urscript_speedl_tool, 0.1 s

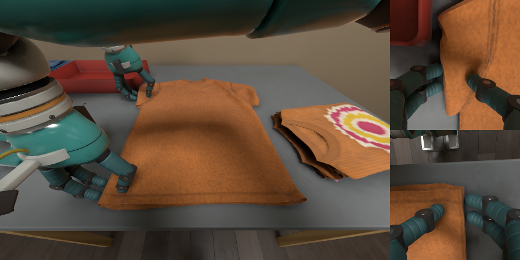R -148 228 90, 4 100 -8, -100 4 -1, 25, tips 0 -21 145, 12 20 146, -12 22 146. L -181 224 396, 6 98 21, 100 -7 2, 28, tips 0 23 146, 12 -22 147, -12 -23 147. Base. Head 0 45. Camera 1046, 0 71 71, 100 0 0

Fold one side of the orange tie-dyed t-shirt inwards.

speedl(in_tool([0.000, -0.005, 0.008, 0.00, 0.00, 0.00]), a=5) # right
rq_move(218) # right
set_thumb([0.000, 0.010, 0.000]) # right
set_index([0.000, -0.013, 0.000]) # right
set_middle([0.000, -0.011, -0.006]) # right
speedl(in_tool([0.006, 0.018, 0.003, 0.00, 0.00, 0.00]), a=5) # left
rq_move(218) # left
set_thumb([0.000, -0.013, 0.000]) # left
set_index([0.000, 0.015, 0.000]) # left
set_middle([0.000, 0.015, 0.000]) # left
set_base([0.000, 0.000, 0.00])
set_head([0.00, 0.00])
